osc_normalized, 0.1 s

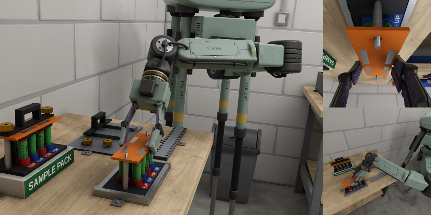R 783 -366 892, 62 -26 -74, 38 92 0, 57. Base. Camera 1518 -432 1165, -96 15 -25, 14 99 6

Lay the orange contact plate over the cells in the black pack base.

[0.000, 0.000, 0.000, 0.000, -0.006, 0.000, 0.21, 0.000, 0.000, 0.000]
